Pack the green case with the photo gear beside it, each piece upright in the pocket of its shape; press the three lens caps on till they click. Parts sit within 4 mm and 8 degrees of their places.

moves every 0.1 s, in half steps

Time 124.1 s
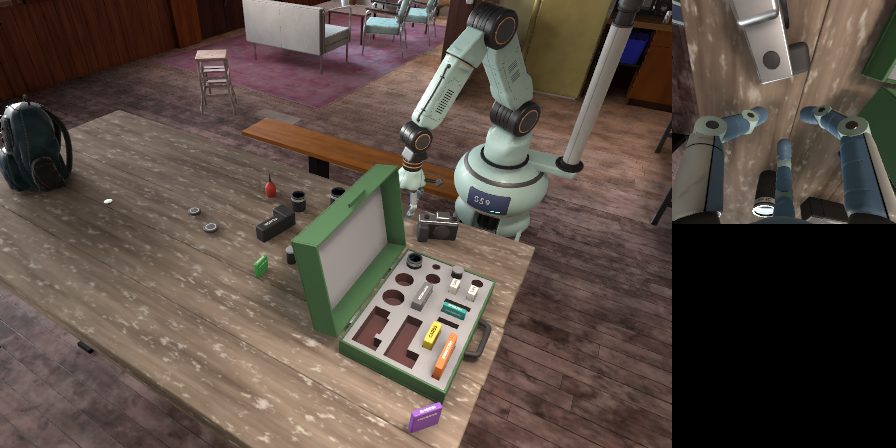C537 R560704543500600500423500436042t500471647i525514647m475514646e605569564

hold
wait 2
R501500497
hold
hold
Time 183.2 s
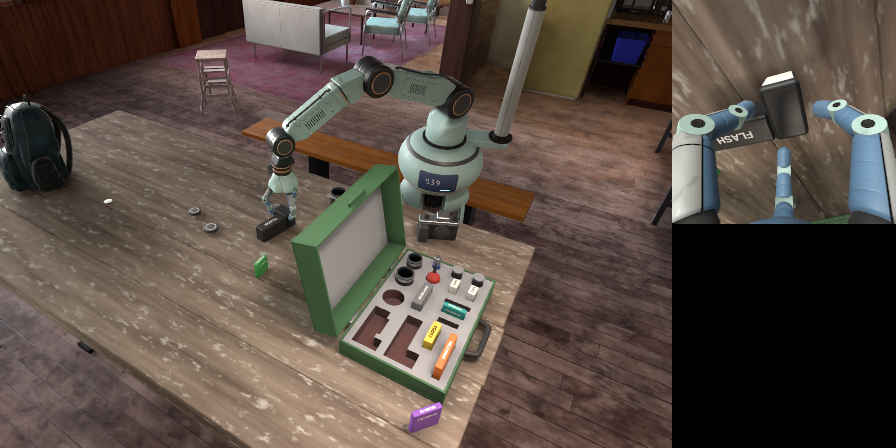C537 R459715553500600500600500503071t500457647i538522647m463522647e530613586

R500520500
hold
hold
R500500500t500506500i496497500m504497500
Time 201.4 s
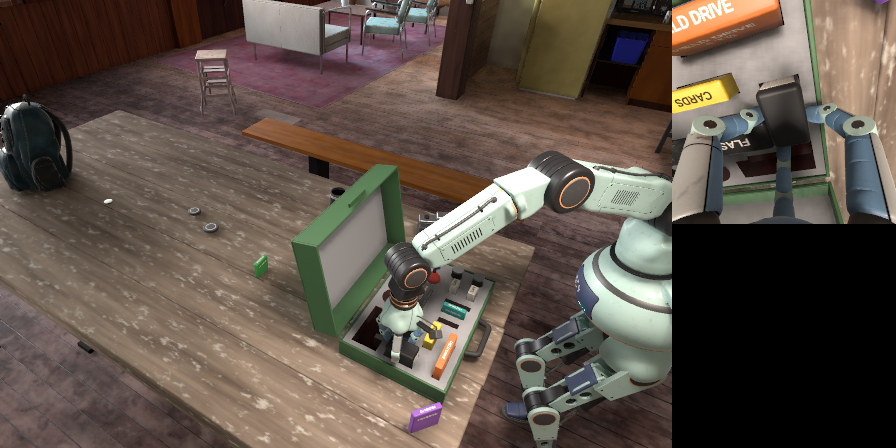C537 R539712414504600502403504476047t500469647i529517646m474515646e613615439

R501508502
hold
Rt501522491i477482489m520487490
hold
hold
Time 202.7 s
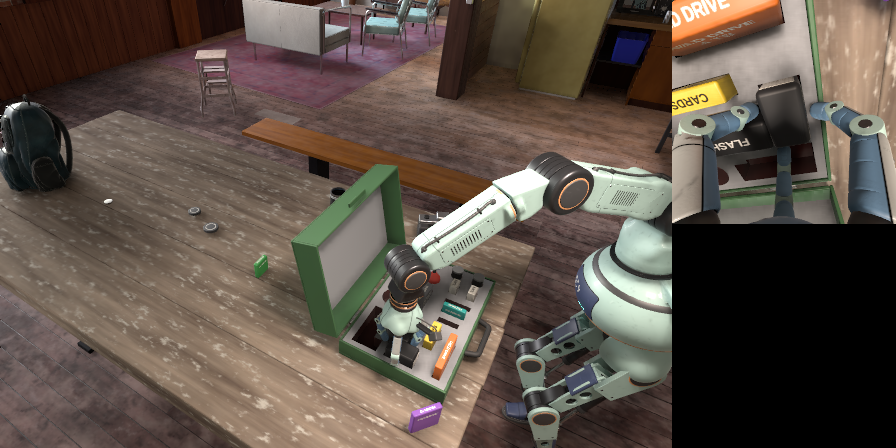C537 R539714414504600502403504476064t500460646i535520646m467519646e612615439

R500490500t500501500i499499500
R500474500t500501500
R501456496t500511500i490494500m510494500
R503446490500498500500t500511500
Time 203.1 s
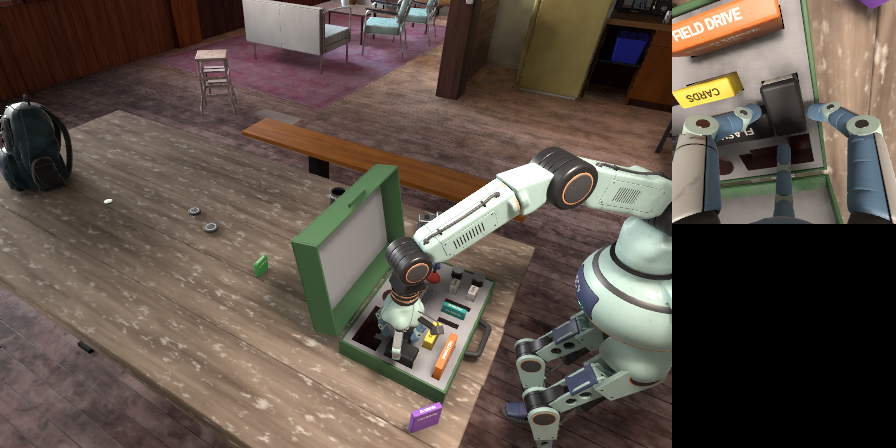C537 R539708414504600502403504476058t500463646i532519646m468518646e613613439

R512446473t500512500i490494500m510494500
R529454448499496503500t500502499i497498499m503498499
R539466423499494503500t500508497i489494496m510494496
R545484409499494503500t500502500i498499500m502499500
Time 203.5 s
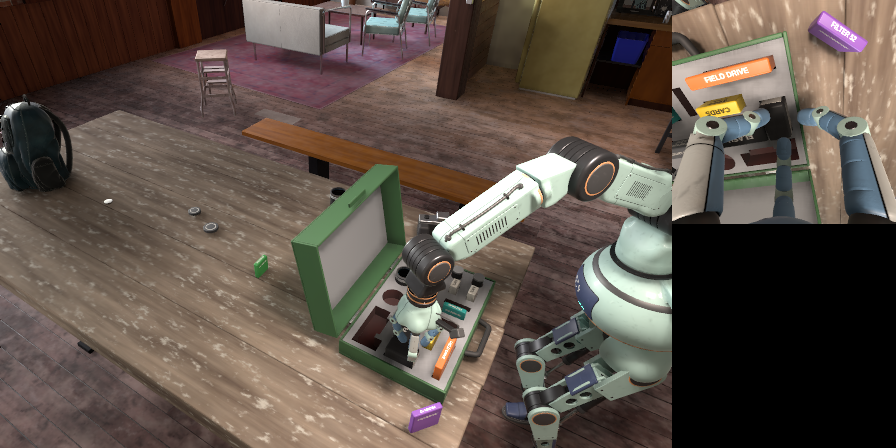C537 R546698401502600501404502472031t500476645i520511644m480511644e618605435

R545504402498494501500t500508498i491495497m509495497
R541516402498494501500t500499502i502501502m498501502
R532524415498494501500t500503500i495497499m505497499
R523526431t500496502i504502502m496502502
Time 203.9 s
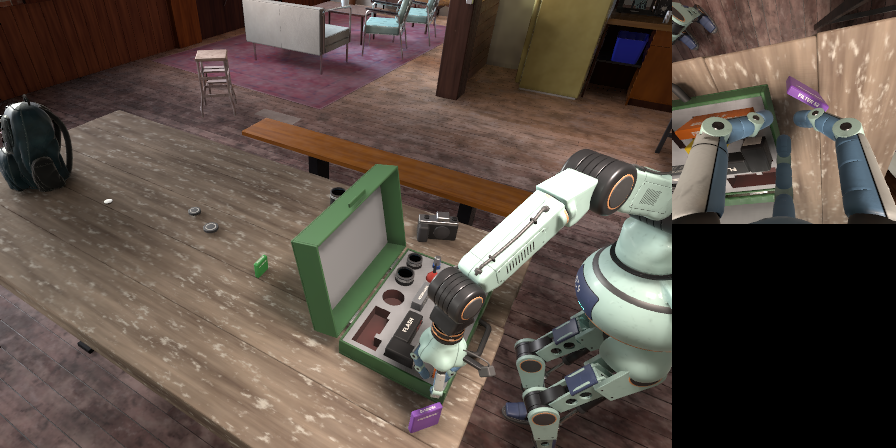C537 R554702381501600500405501468025t500478646i517510645m483510645e622606425

R516528454498498501500t500498501
R507526477
R503522490498498501500
hold
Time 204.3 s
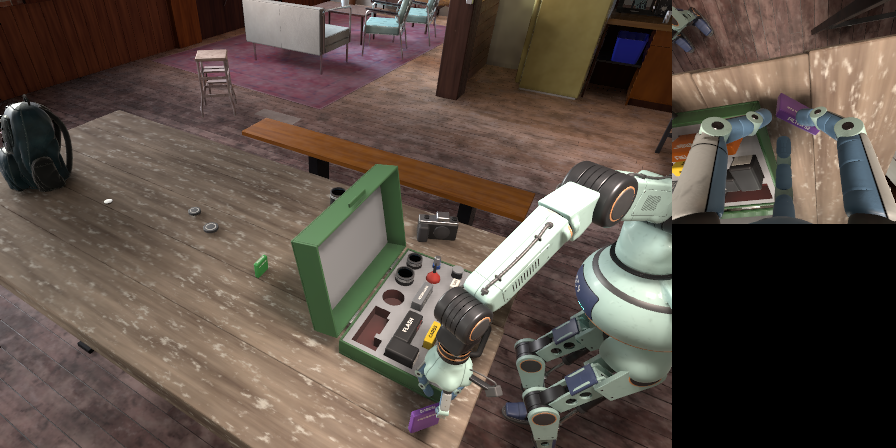C537 R555707376500600500406500467032t500476647i521512646m479512646e622610421

hold
hold
R500516500502500499500
R500530500
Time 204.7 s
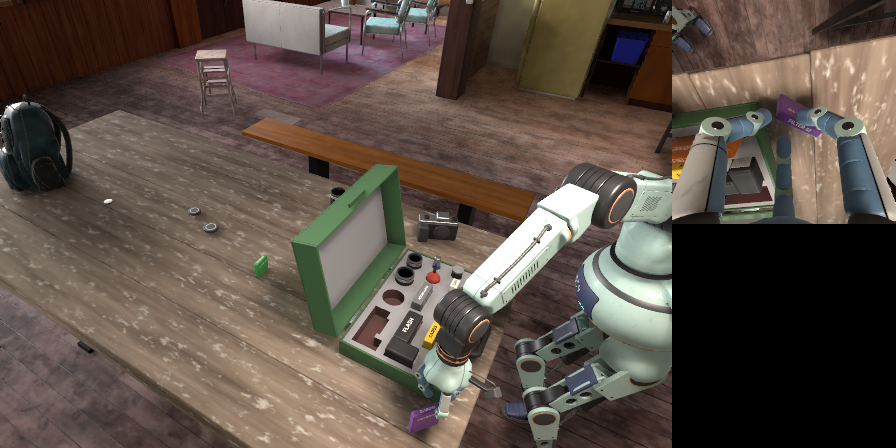C537 R555709376501600500406501467032t500476647i521512646m479512646e622611420

R500530500
R500522500
hold
R500504500
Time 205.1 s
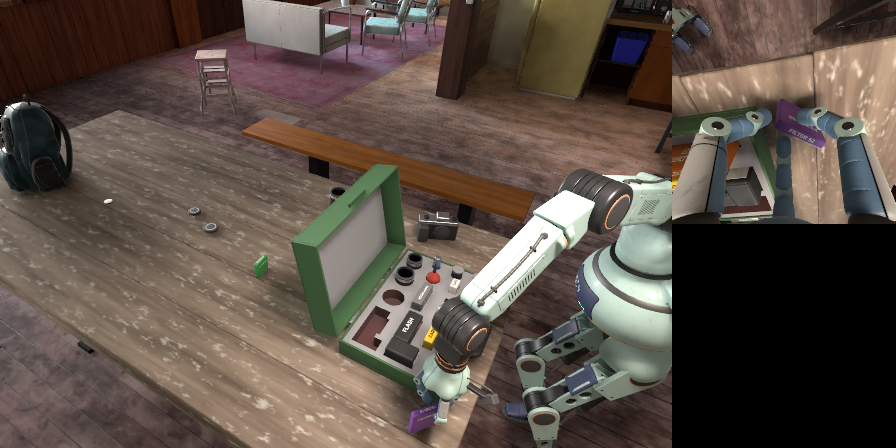C537 R555713376501600500406501467032t500476647i521512646m479512646e621614420

hold
Rt500505500i497498501m503498501
hold
Rt500505500i496498500m504498500
Rt500505500i495497500m505497500
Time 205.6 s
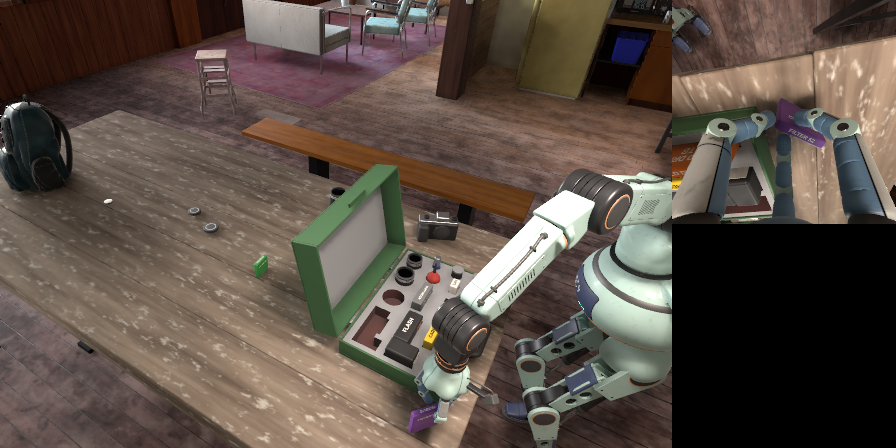C537 R555713376501600500406501467024t500481647i518510647m482510647e621614420

Rt500505500i495497500m505497500
Rt500505500i495497500m505498500
Rt500505500i495497500m505497500
Rt500501500i497499500m501500500
Rt500504498i494497497m506496497
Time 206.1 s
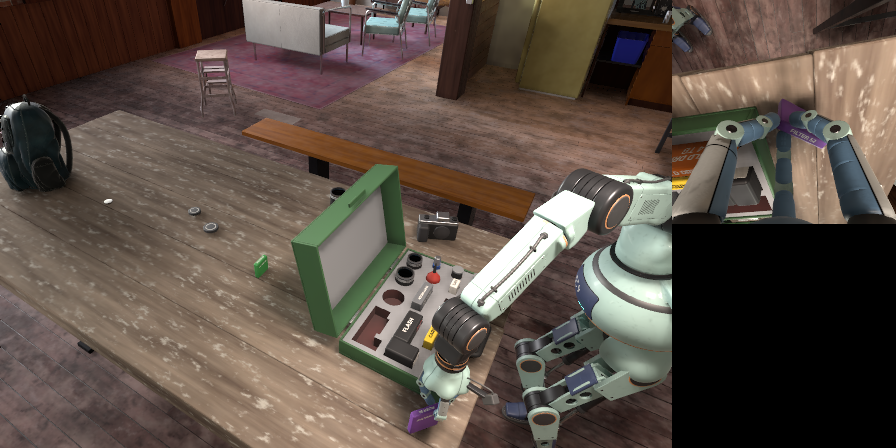C537 R555713376500600500406501467014t500486647i514507648m486508648e621614420

Rt500508496i489494493m512494493
Rt500511494i485492490m515492490
Ri486493492
Rt500509495m514493492
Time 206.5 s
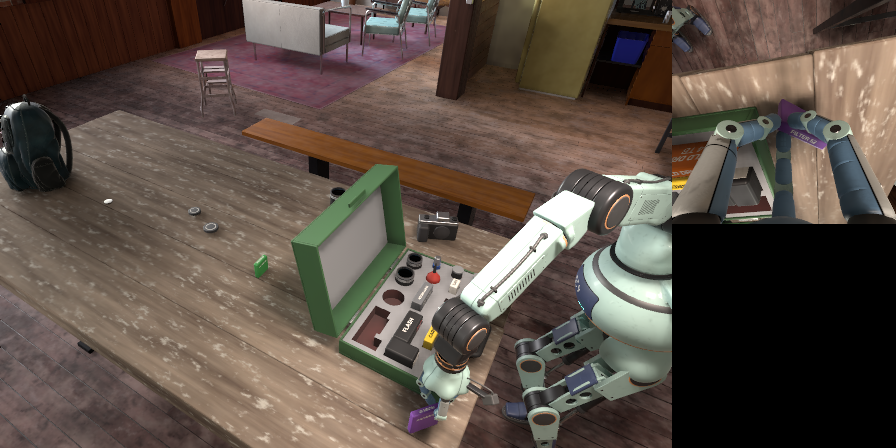C537 R555713376501600500406501467011t500488646i512506646m487507646e621614420

hold
hold
R500480500
R501458502
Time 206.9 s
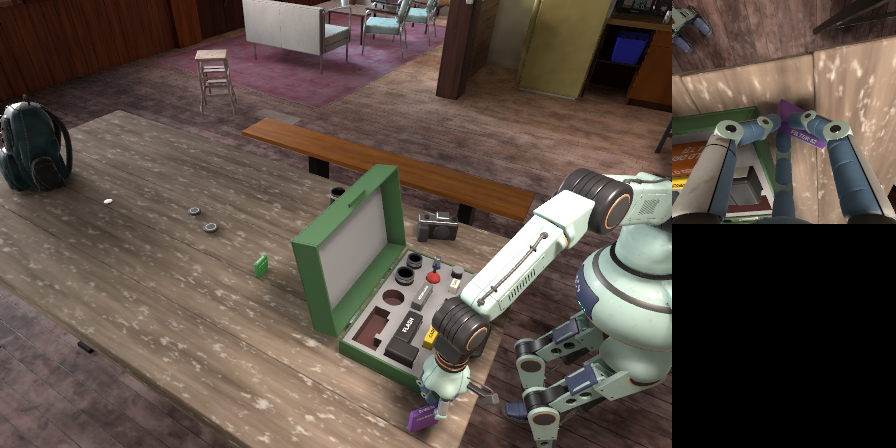C537 R555712376501600500406501467011t500488646i512507646m487507646e621613420

R502436506501504502500
R506420513500510500500
R518414534500518500500
R530416557500524500500
